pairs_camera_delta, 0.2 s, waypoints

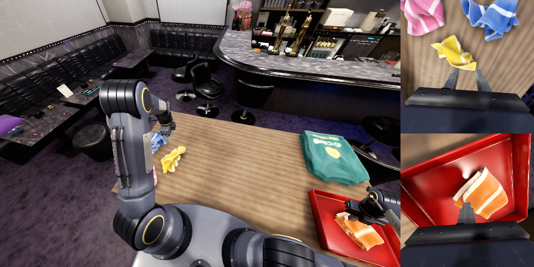R 721 403 634, 19 71 68, 83 25 -49, 0. L -181 20 804, 0 65 76, 6 -76 65, 40. Base. Camera 819, 0 -65 -76

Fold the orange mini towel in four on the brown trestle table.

R: position x=+1 y=+0 z=+0 rotation rx=+0.0 ry=+0.2 rz=+0.2 | L: position x=+0 y=+0 z=+0 rotation rx=+0.0 ry=+0.1 rz=+0.0 | base forward=+0 left=+0 turn_left=+0.0
